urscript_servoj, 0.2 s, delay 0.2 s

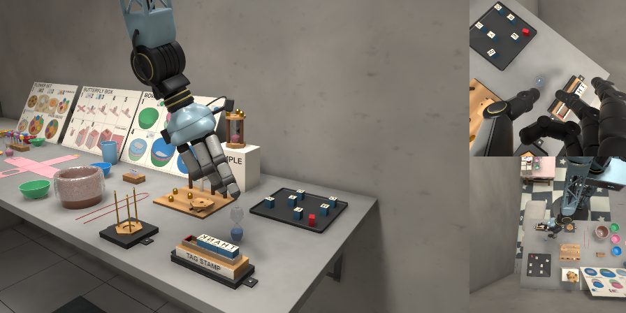R joints 30 36 14 134 61 -25 50, 568 -230 155, 27 -34 -90, -70 -71 6, 28, tips 0 -27 176, 30 91 178, 0 25 179, -30 -25 119. Torso joints 617. Base. Camera 88 -767 423, 67 69 -29, 71 -70 -1
servoj([0.5260, 0.6354, 0.2487, 2.3341, 1.0678, -0.4312, 0.8747])
rq_move(207)
set_thumb([0.000, -0.027, 0.176])
set_index([0.030, 0.091, 0.178])
set_middle([0.000, 0.025, 0.179])
set_ring([-0.030, -0.025, 0.119])
set_torso([0.617])
set_base([0.000, 0.000, 0.0000])

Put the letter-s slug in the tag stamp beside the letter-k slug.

servoj([0.5128, 0.7049, 0.2583, 2.1722, 0.8873, -0.2793, 0.6539])
set_thumb([0.000, -0.028, 0.176])
